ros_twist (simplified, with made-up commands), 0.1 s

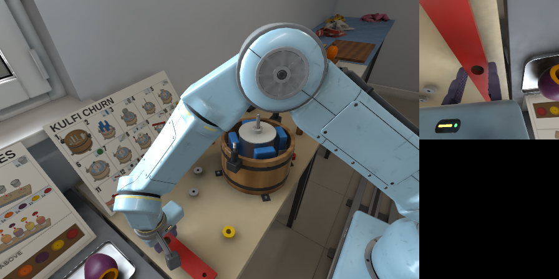R 530 278 31, 0 0 -100, 2 100 0, 39. Base. Camera 243 393 564, 52 -59 -62, -78 -62 -6

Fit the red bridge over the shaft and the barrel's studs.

twist: {linear: {x: -0.019, y: -0.130, z: 0.186}, angular: {x: 0.02, y: -0.01, z: -0.76}}
gripper: {position: 0.030}
cmd_vel: {linear: {x: 0.000, y: 0.000}, angular: {z: 0.00}}
